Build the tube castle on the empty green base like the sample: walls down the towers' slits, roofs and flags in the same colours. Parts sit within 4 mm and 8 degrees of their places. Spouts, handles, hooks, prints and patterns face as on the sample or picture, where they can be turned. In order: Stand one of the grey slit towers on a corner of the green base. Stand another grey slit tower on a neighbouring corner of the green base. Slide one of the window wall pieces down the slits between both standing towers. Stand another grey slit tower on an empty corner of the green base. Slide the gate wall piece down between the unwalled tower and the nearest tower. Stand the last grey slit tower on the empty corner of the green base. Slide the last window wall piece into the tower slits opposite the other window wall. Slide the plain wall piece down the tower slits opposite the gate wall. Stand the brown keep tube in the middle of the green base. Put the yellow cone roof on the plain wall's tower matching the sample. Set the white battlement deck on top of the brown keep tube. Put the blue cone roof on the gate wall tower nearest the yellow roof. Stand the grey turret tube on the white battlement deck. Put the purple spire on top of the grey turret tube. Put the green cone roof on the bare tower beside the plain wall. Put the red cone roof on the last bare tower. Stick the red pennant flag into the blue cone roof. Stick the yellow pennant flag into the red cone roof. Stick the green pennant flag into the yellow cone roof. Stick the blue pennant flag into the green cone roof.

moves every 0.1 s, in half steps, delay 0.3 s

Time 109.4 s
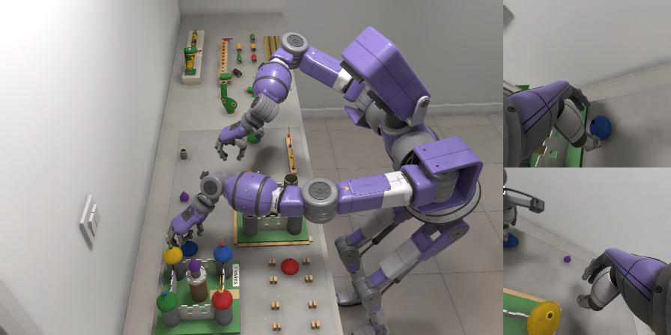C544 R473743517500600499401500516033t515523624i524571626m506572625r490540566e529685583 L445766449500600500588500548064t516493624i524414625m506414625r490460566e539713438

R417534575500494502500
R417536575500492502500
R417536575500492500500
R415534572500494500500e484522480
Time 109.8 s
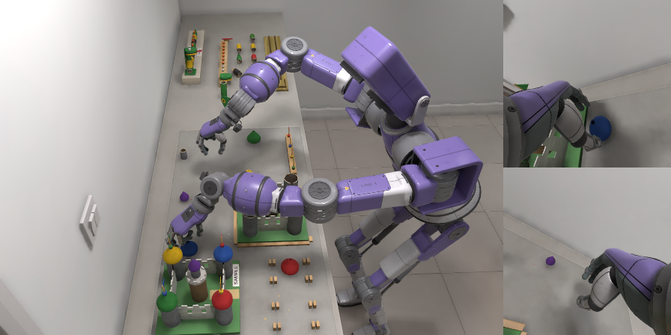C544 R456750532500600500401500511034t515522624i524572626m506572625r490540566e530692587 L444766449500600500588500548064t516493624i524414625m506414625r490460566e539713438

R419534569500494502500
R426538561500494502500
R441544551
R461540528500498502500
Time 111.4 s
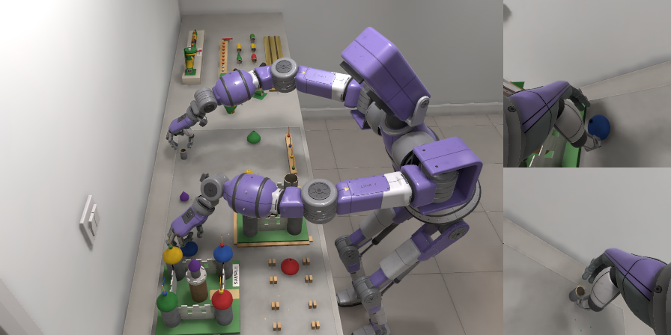C544 R428767558500600500400500503035t515522624i524572626m506572625r490540566e523705578 L444770449500600500588500548064t516493624i524414625m506414625r490460566e539715439

R500502500 L500526500t499495500i500505500m500505500
L500512500i500505500m500505500
Lt500496500i500505500m500505500
L500502500t500496500i500505500m500505500
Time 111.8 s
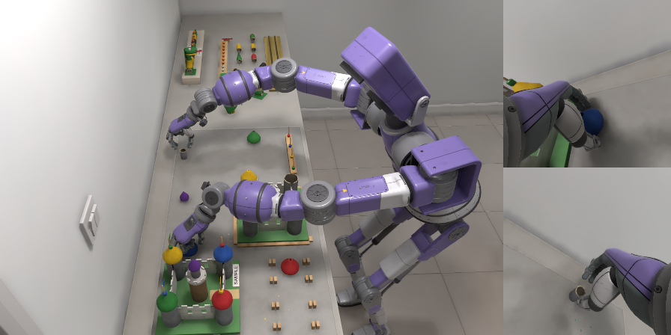C544 R428767558500600500400500503035t515522624i524572626m506572625r490540566e523705578 L445778449500600500588500548058t515490624i524417625m506417625r490460566e539719442

Lt500496500i500505500m500505500
Lt501500500i500501500m499500500
Lt501495500i499501500m500501500r500500499
Lt501490499i499503499m500503499r500500497
L500498500t500487499i499505500m500505499
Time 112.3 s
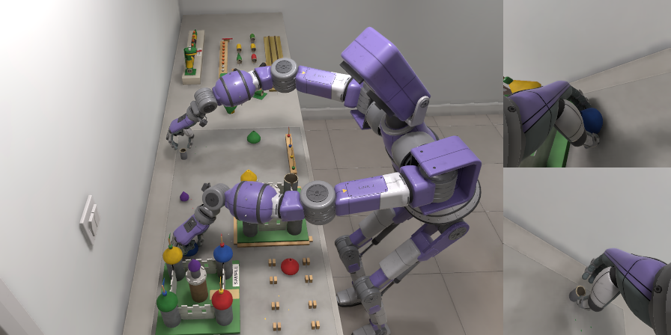C544 R428767558500600500400500503035t515522624i524572626m506572625r490540566e523705577 L444779449500600500588500548051t515488625i524422626m506422625r490460566e539720442

L508488505t500489499r500500497
L517472512t500488499i500507500m500507499r500500497e502480460
L536456523i500507499r500500497
L555444535r500500497
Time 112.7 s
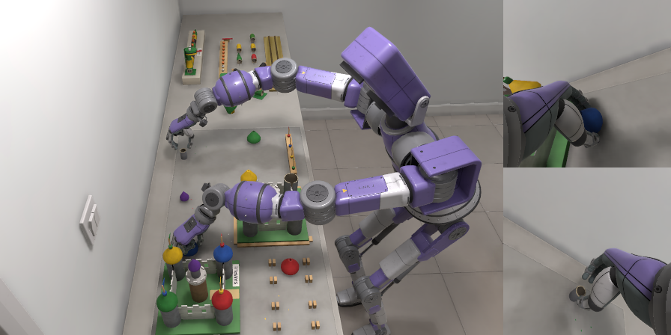C544 R428767558500600500400500503035t515522624i524572626m506572625r490540566e523705577 L445778449500600500588500548049t515486624i523422626m506422625r490460564e539719441

L572440545500500498500r500499497
L580432552
L583432556e510464461
L583432556r500499498e509462471
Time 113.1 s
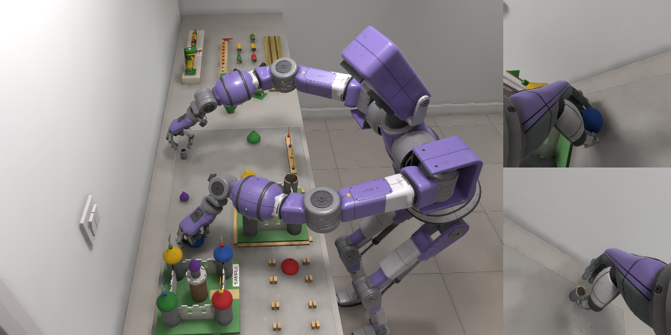C544 R428768558500600500400500503035t515522624i524572626m506572625r490540566e523705577 L453769455499600500588501548049t515486625i524423626m506422625r490460560e541713427

L583436554e506464482
L583438556e503466494
L589446559r500499499e500474500
L591454561e497478508
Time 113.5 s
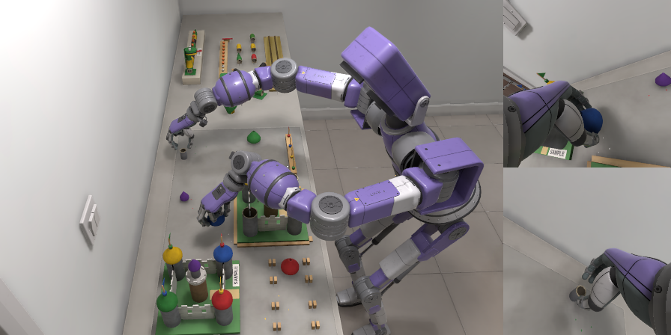C544 R428767558500600500400500503035t515522624i524572626m506572625r490540566e523705577 L470756466499600500588501548049t515486625i524423626m506422625r490458557e543706420

R500500500 L594460563e494474518
L594462565e493452528
L594474565e495432536
Re500502500 L598486567e498420544
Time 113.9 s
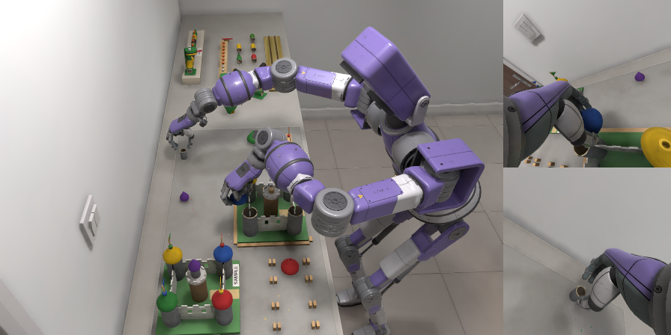C544 R428768558500600500400500503035t515522624i524572626m506572625r490540566e523705577 L488745477499600500588501548049t515486625i524423626m506422625r490457556e543701421

L598500565e501420554
L594512563e502428560
L585526556e498458564
L570532547
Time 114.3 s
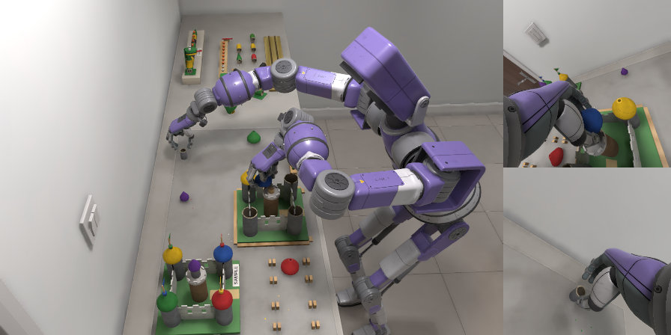C544 R428767558500600500400500503035t515522624i524572626m506572625r490540566e523705577 L508741490499600500588501548049t515486625i524423626m506422625r490457556e543686429

L547536533
L524530518
L509520507
L502510502
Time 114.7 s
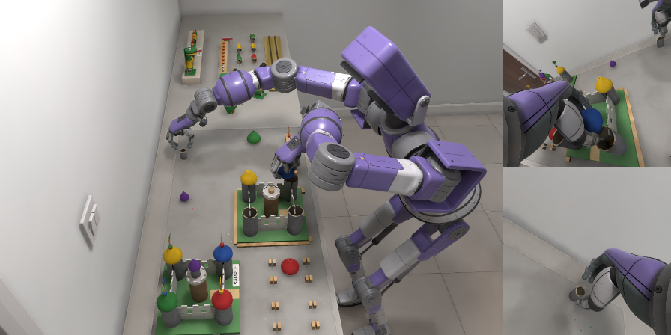C544 R428767558500600500400500503035t515522624i524572626m506572625r490540566e523705577 L524746501500600500588500548049t515486625i524423626m506422625r490457556e542682440

hold
hold
hold
hold
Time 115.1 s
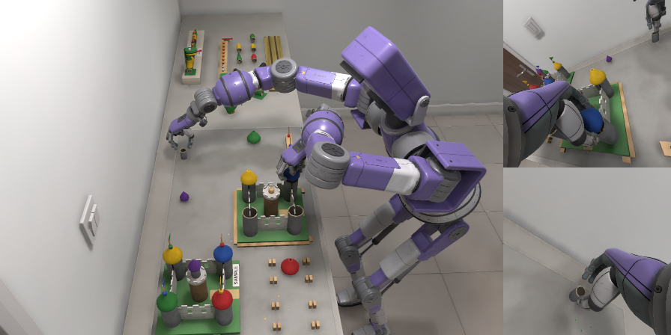C544 R428767558500600500400500503035t515522624i524572626m506572625r490540566e523705577 L526750502500600500588500548049t515486625i524423626m506422625r490457556e541684442

L500502502502500500500
L500508502
L500514502502500500500
L500520500
L500520500
L500514500
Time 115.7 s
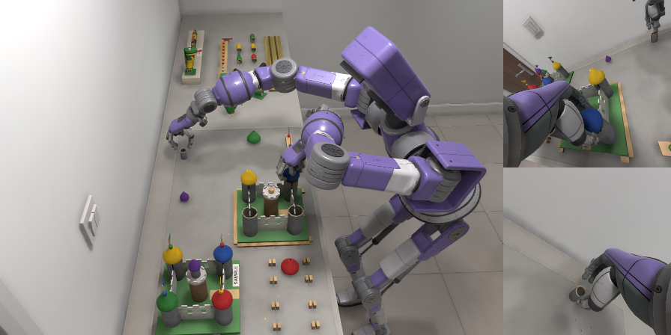C544 R428767558500600500400500503035t515522624i524572626m506572625r490540566e523705577 L526751503500600501588499548049t515486625i524423626m506422625r490457556e541685442

L500508500e496514496
Le496516496
hold
hold
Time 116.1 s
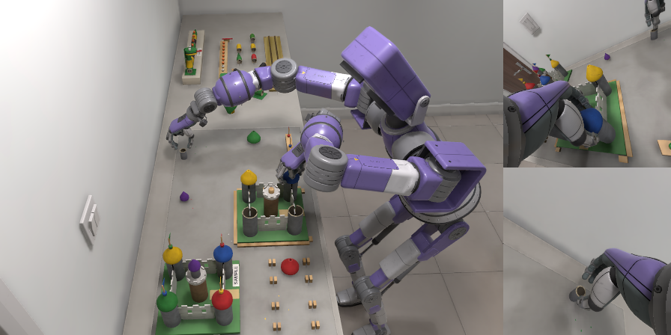C544 R428767558500600500400500503035t515522624i524572626m506572625r490540566e523705577 L526754503500600502588499548049t514486625i524423626m506422625r490457556e540687442

hold
L500500500
hold
hold
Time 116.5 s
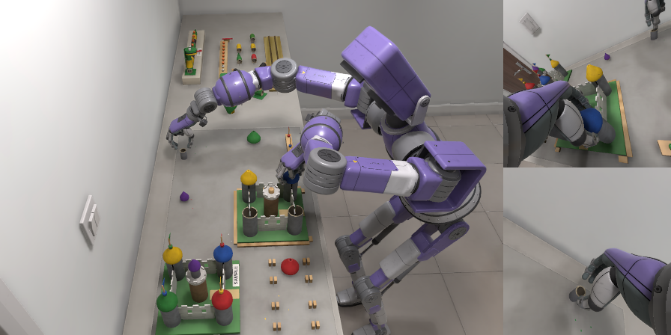C544 R428767558500600500400500503035t515522624i524572626m506572625r490540566e523705577 L526754503500600502588499548049t514486625i524423625m506423625r490457556e540689442

hold
R500512500 Lt501489499i499505499m500505499
R500524502 Lt501496500i500502500m500502500
R500538502 Lt500501500i500499500m500499500
R500540500t500502500i500496500m500498500 Lt500501500i500499500m500499500
R500530498t500504500i500494500m500496500 Lt500501500i500498500m500498500
R500516500t500504500i500494499m500496500 Lt500502500i500498500m500498500
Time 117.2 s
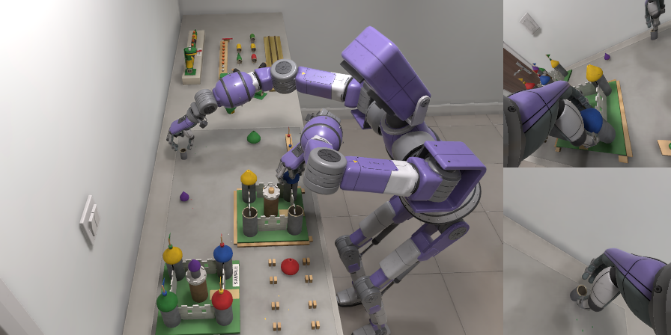C544 R428770558500600500400500503035t515522624i524572626m506572625r490540566e523707577 L526754503500600501588499548050t515487625i524422626m506422626r490457556e540689442

Rt500504500i500494499m500496500 Lt500504500i500495500m500495500
R500502500t500503500i500495500m500496500 Lt500505500i500493500m500494500r500502505
Rt500503500m500496500 Lt500503500i500495500r500503506
Rt500499500i500501500m500496500 Lr500502507
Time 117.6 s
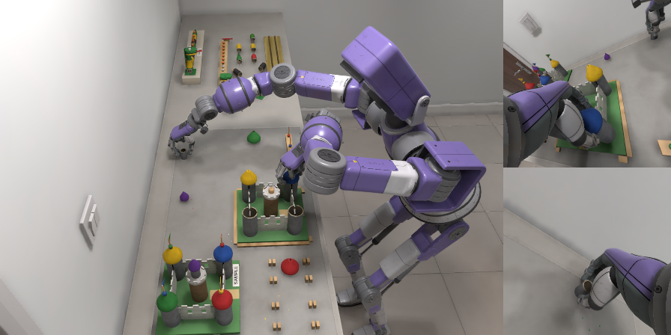C544 R428776558500600500400500503026t515526624i524565625m506568625r490540566e523709576 L526754503500600501588499548055t514489625i524420626m506419625r490457556e540689442

Rm500496500 Lr500500505
Rm500495500
Rt500505500i499497500m500500499r500500499 Lr500500502
Rt500507499r500500497 Lt501499500
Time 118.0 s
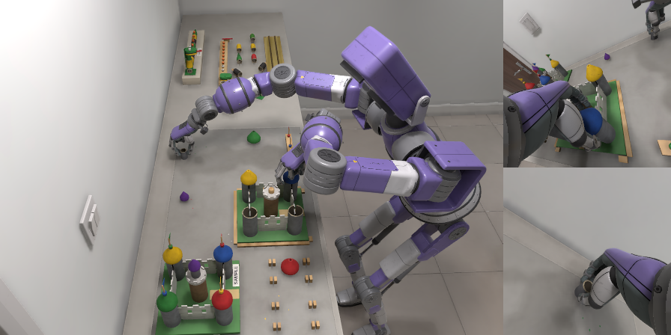C544 R428776558500600500400500503022t515527624i524563625m506563625r490540566e523709576 L526754503500600501588499548064t514493625i524414626m506414625r490460563e540689442

hold
Ri500497499m500498500r500500497
Ri500496499m500497500
Rt501505499m500496499r500501498
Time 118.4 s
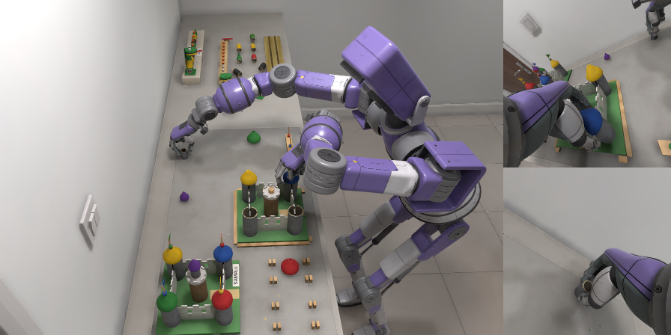C544 R428776558500600500400500503020t515528624i523563626m506564625r490540564e523709576 L526754503500600501588499548064t515493625i524414626m506414625r490460566e540689442

Rr500501498
Rr500501498 L500498500
Rm500498499r500501498 L500490500
L500476500
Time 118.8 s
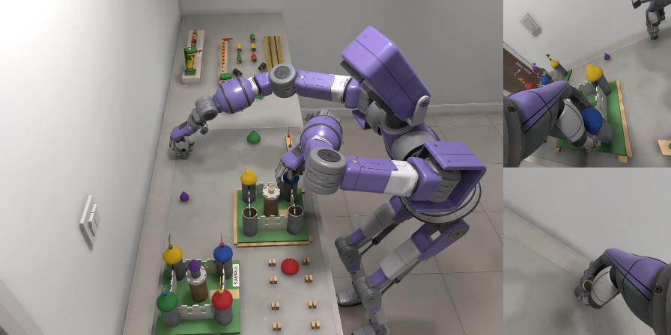C544 R428776558500600500400500503019t515528624i524562625m506563625r490541561e523709576 L526754503500600501588499548063t515492625i524414626m506414625r490460566e540689442

L500456500e512452497
R502498498 L500438498e519436494
R507488493 L498428498e523434492
R515476485 L497430492e529432489
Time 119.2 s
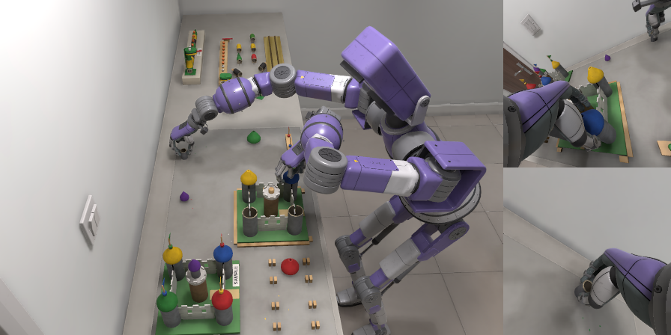C544 R428776558500600500400500503019t515528624i524562625m506563625r490542559e523709576 L526749503500600502588499548063t515492625i524414626m506414625r490460566e541684441

R533460469 L491440469500496500500e529446471
R554454455 L487460443500490500500e525470448
R568448440t500507498r500500499 L480480416500486498500
R575448433i499496499m500497499 L475492399500482500500
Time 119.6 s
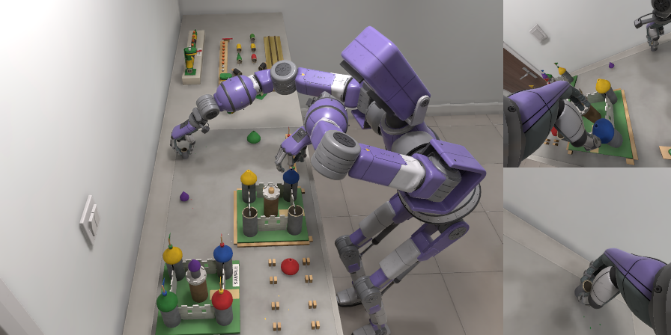C544 R431771555500600500400500503019t515528624i524562625m506563625r490542559e524705580 L525736500500600502587499549063t515492625i524414626m506414625r490460566e546671438

R577450431t500508498r500500499 L472500391498480500500
R579450429r500501498 L472502389498480500500
R579448429 L472504389498480500500e540508415
R581446427 L471504385498480500500e544510422
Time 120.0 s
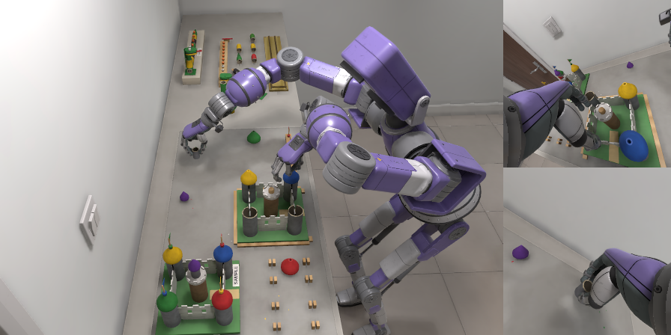C544 R446761541499600500400499503019t515529624i524562625m506563625r490542558e529697587 L520733480500600502581499559063t515492625i524414626m506414625r490460566e551671421

R579448429 L470502387498480500500e545514426
R579450429 L472502389498480500500e544518434
R577450429e496462480 L472502389498480500500e544520440
R577450429 L472502389498482502500e545518446
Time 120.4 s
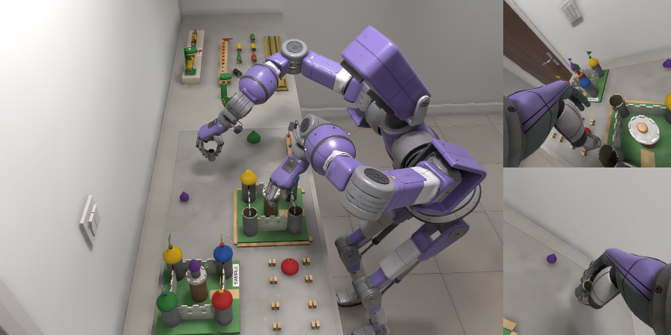C544 R462750527499600500400499503019t515529624i524562625m506563625r490543556e531691588 L514733457500600501572499570063t515492625i524414626m506414625r490460566e560674405

R579450429 L470504387498480500500e543518452
R581454427 L472504389498480500500e538516461
R583466425 L475512403500482500500e531516469
R583480425 L481522424500488502500
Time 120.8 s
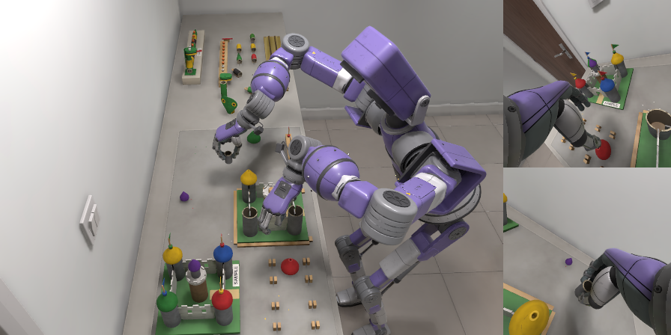C544 R478740512499600500400499503019t515529624i524562625m506563625r490543556e530684583 L508734434500600500561499579063t515492625i524414626m506414625r490460566e569678393

R586490422t500506499 L487526451498492502500
R584500423t500507498 L494524473
R575512433t500508498i499495498 L497516490500498500500
R564522444 L498508498500498500500
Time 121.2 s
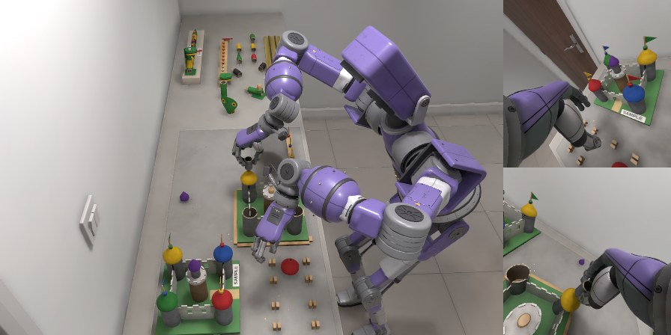C544 R496735497499600500400499503019t515529624i524562625m506563625r490543556e526677572 L504738417500600500553500585063t515492625i524414626m506414625r490460566e574682388

R540524464e490496453
R522524480t501505499i500497499m500498499 L500502502
R509516495r500500501
R502510498r500499501
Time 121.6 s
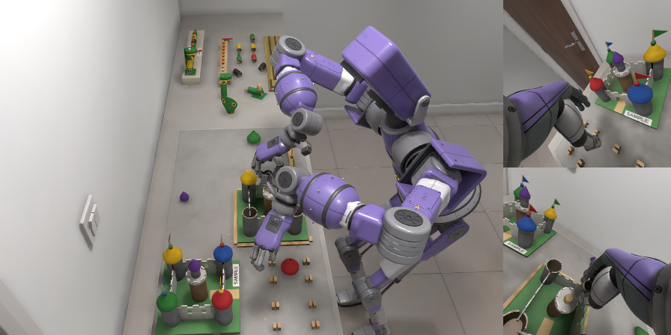C544 R509738485500600500400500503018t515529624i523562625m506563625r490543556e523675558 L504740416500600500552500585063t515492625i524414626m506414625r490460566e573683388

Rm500498500
hold
hold
R500502500
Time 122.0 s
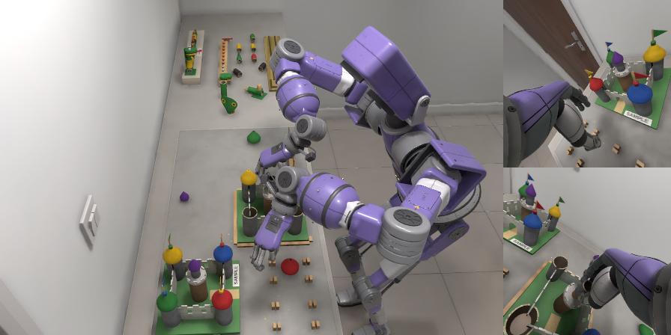C544 R510740484500600500400500503019t515528624i524562625m506563625r490542557e522676556 L504740416500600500552500585063t515492625i524414626m506414625r490460566e573683388

R498502500502500498500
R498506502
R498510502502500498500
R498516502
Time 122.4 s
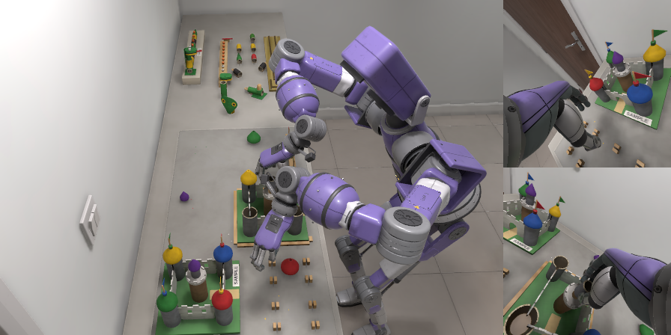C544 R509741484500600500400500503019t515528624i524562625m506563625r490542557e522676556 L504740416500600500552500585063t515492625i524414626m506414625r490460566e573683388

R498520500
R500522500
R502522500
R500516500
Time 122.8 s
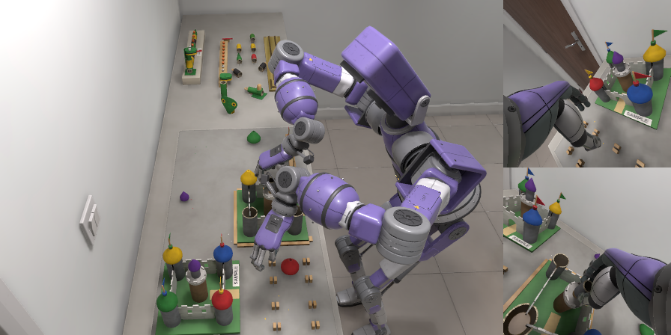C544 R509744484501600501400501503019t515528624i524562625m506563625r490542557e522678556 L504740416500600500552500585063t515492625i524414626m506414625r490460566e573683388

R500510500t500507499m500497499
Rt500508498i499496499
Rm500497499r500501499
hold
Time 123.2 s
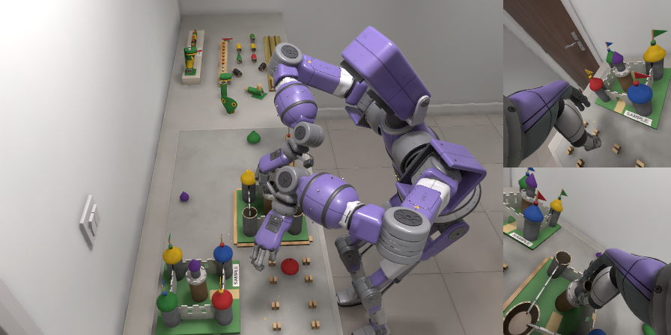C544 R509746484501600501400501503019t515528624i524562625m506563625r490542557e521679555 L504740416500600500552500585063t515492625i524414626m506414625r490460566e573683388

hold
Rt500504499i500498499m500498499
R500506502t500501500i501500500m500500501r500499501
Rt500499500i500501500m500501500
R500502502t500498500i500502500m500502500
Rt500498500i499503500m500503500
R498496500t500497500i500503500m500503500
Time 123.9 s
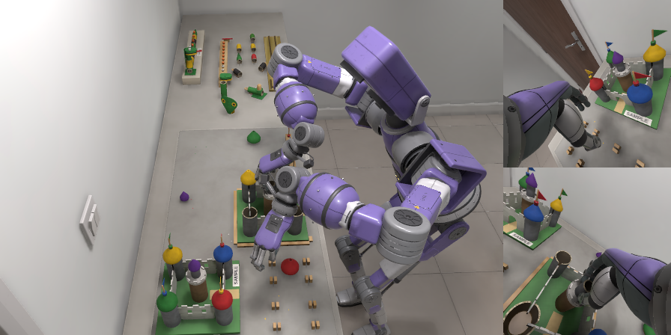C544 R509747484501600501400501503020t515528624i525562625m506563626r490542557e521679555 L504740416500600500552500585063t515492625i524414626m506414625r490460566e573683388

R498488500t500495500i500507500m500507500r500499503
R500476500r500499505
R500460500i500505500r500499506
R494448501m500502500r500499505
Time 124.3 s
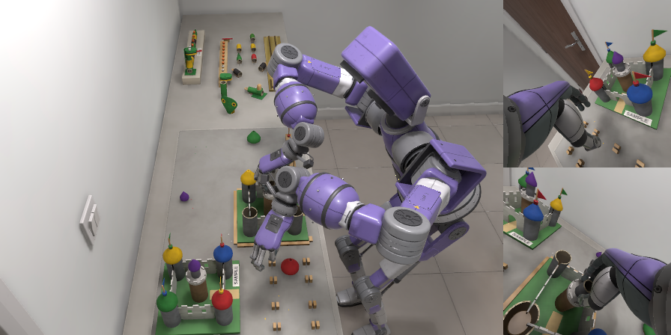C544 R509746484501600501400501503028t515524624i524567625m506568625r490542558e521679556 L504740416500600500552500585063t515492625i524414626m506414625r490460566e573683388

R477456506t500497500i500504500m500504500
R457476510r500500502
R432502516m500502500e502508524
R414520520
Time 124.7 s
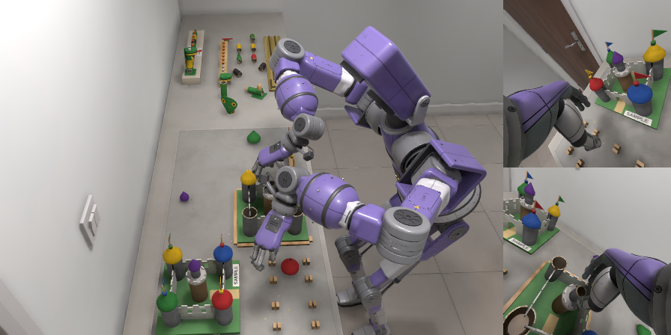C544 R507737485501600501400501503037t515521624i524573625m506573625r490540565e523675558 L504740416500600500552500585063t515492625i524414626m506414625r490460566e573683388

R405532523
R401540525
R399542527
R395542526
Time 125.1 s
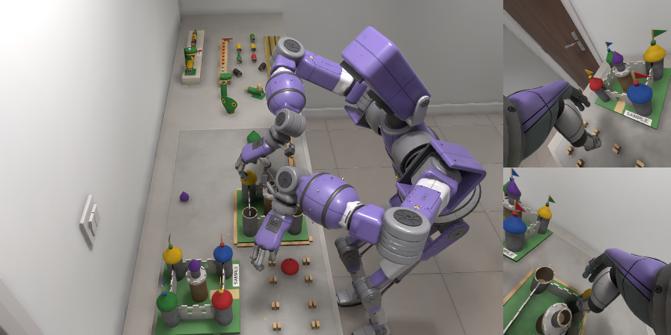C544 R491740489502600501400502503041t515519624i524575625m506575625r490540566e522679562 L504740416500600500552500585063t515492625i524414626m506414625r490460566e573683388

R397540524
R395542524498500502500
R399542525e489530485
R399542525
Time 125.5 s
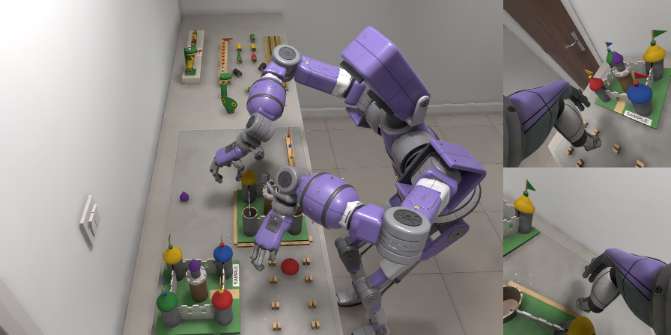C544 R470748494502600501400502503041t515519624i524575625m506575625r490540566e520687563 L504740416500600500552500585063t515492625i524414626m506414625r490460566e573683388

R397542524
R404544521500500504500
R418544518
R441546512
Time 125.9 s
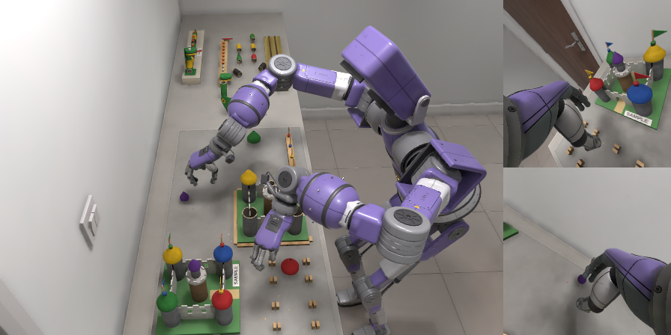C544 R449757500502600501400502503041t515519624i524575625m506575625r490540566e518694559 L504740416500600500552500585063t515492625i524414626m506414625r490460566e573683388

R463540507
R480530502
R492516499
R498508498
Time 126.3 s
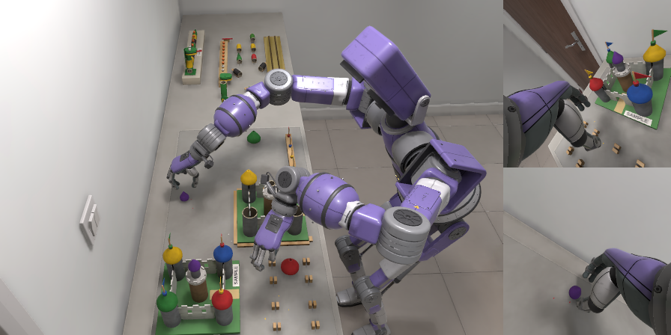C544 R436766503501600501400501503041t515519624i524575625m506575625r490540566e516702551 L504740416500600500552500585063t515492625i524414626m506414625r490460566e573683388

hold
hold
R500508500
R502518500
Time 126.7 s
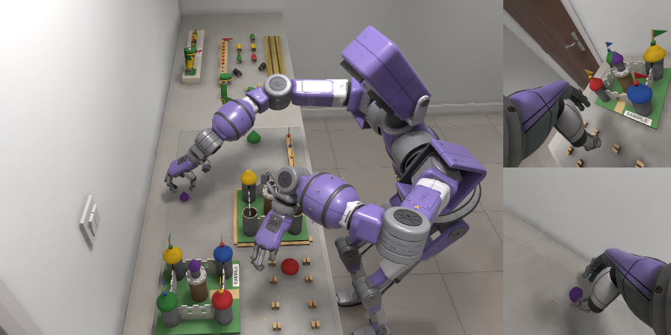C544 R435768503500600501400500503041t515519624i524575625m506575625r490540566e516704550 L504740416500600500552500585063t515492625i524414626m506414625r490460566e573683388

R502532500
R500540500
R500542500
R500536500t500503500i500498500m500497500
R500524500t500505500i500496500m500495500
